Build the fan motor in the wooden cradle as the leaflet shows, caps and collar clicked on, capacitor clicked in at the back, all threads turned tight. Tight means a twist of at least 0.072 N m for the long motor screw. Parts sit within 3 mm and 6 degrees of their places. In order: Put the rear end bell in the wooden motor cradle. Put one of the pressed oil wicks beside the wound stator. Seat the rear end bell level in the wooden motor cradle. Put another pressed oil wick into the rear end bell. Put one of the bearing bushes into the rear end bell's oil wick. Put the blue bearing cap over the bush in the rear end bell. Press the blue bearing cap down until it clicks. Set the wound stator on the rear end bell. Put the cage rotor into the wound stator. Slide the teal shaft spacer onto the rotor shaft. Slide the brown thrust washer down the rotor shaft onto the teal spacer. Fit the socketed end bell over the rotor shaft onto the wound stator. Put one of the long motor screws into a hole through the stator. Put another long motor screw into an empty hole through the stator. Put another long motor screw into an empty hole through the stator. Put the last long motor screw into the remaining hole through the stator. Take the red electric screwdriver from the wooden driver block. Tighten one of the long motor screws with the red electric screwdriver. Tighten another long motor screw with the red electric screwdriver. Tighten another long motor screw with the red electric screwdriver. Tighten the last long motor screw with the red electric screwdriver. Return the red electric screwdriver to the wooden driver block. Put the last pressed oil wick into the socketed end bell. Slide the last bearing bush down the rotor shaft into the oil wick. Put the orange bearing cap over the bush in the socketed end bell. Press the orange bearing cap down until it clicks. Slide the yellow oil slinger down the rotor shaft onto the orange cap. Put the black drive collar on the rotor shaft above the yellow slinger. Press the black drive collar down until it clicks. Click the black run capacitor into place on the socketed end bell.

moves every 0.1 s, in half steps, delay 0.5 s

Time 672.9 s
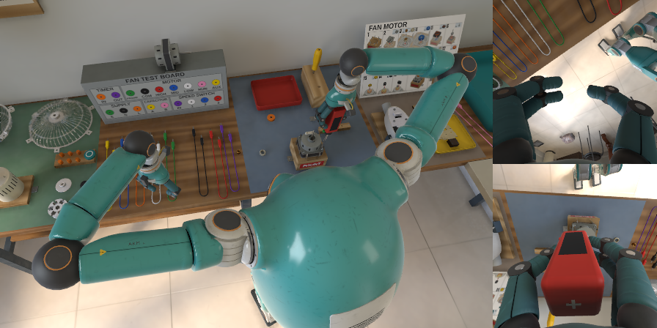C559 R567705413498600498403497474035t500473645i512525646m488526646e641657418 L433717356500600500591500458032t500525630i512476631m488476631e412652285

R500512500t500535484i500471488m500471488
hold
hold
hold
hold
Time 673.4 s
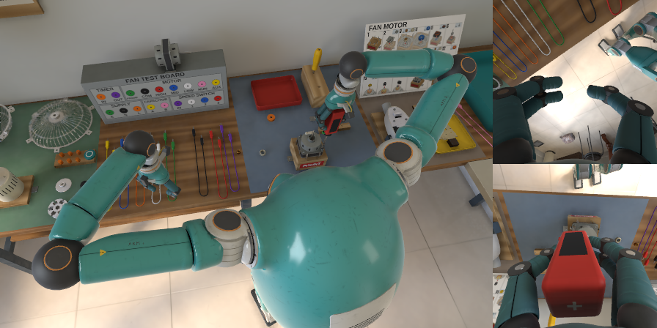C559 R567707413498600499403498475035t500473645i512525646m488525646e642658418 L434717356500600500591500458032t500525630i512476631m488476631e412652285

hold
hold
hold
R499508498500502500500
R499510498
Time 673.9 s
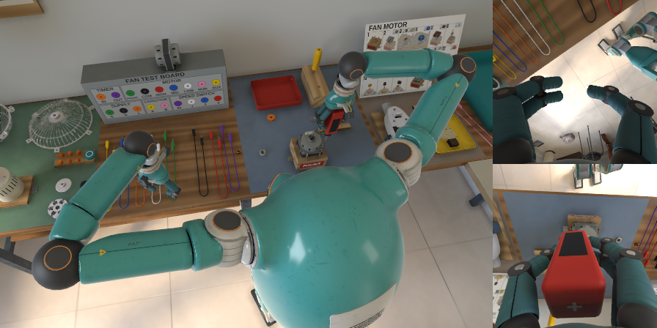C559 R567707414498600498403498475035t500473645i512525646m488526646e642658418 L433717356500600500591500458032t500525630i512476631m488476631e412653285

hold
hold
hold
R500510500
hold
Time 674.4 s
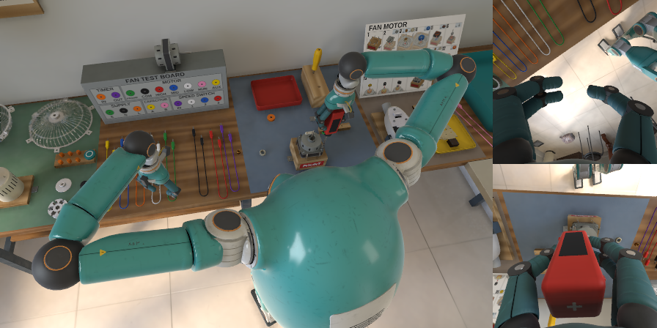C559 R567708414498600499403498475035t500473645i512525646m488526646e642658418 L434717356500600500591500458032t500525630i512476631m488476631e412653285

R502512499
hold
R500510500
hold
R500510500
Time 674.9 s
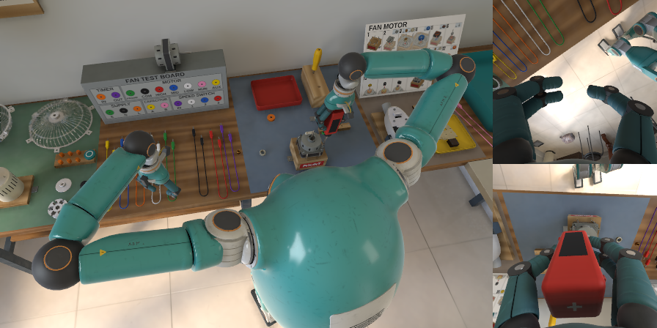C559 R567708414498600499403498476035t500473645i512525646m488526646e641658418 L433717356500600500591500458032t500525630i512476631m488476631e412652285

hold
R501510497498502501500
hold
R500512500
hold
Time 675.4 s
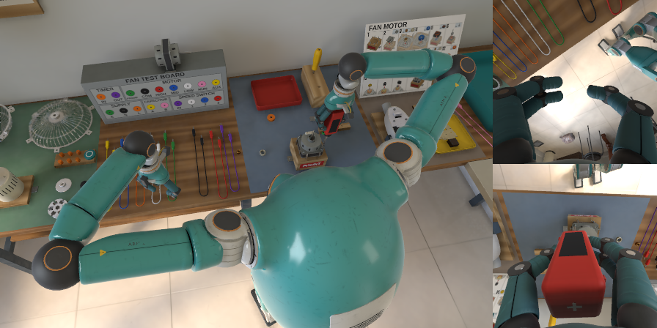C559 R567708414498600499403498476035t500473645i512525646m488526646e642658418 L433717356500600500591500458032t500525630i512476631m488476631e412652285

R500510500
hold
hold
hold
R499510498
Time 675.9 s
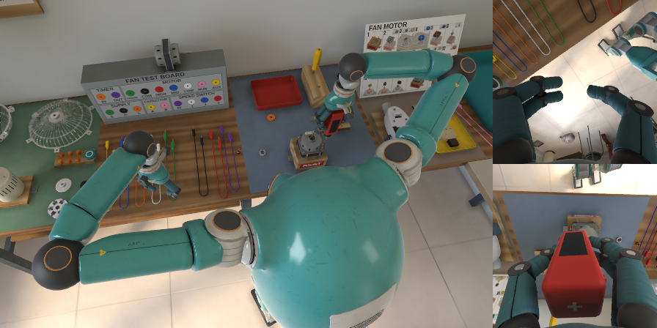C559 R567708413498600499403498476035t500473645i512525646m488526646e642658418 L434717356500600500591500458032t500525630i512476631m488476631e412652285

hold
R501498502500500500500
hold
R499500503
hold
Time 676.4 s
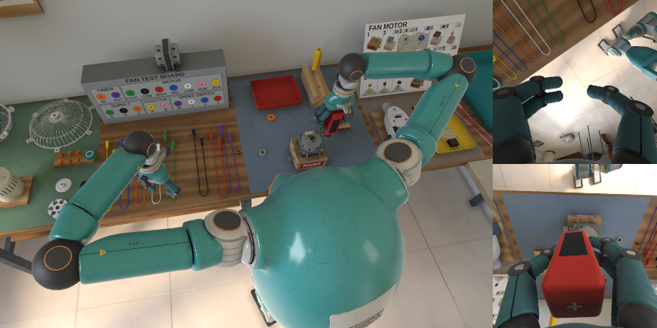C559 R567708414498600499403498476035t500473645i512525646m488526646e642658418 L434717356500600500591500458032t500525630i512476631m488476631e412652285

Ri500472489
hold
hold
R498500504500498500500
R498498504500492500500
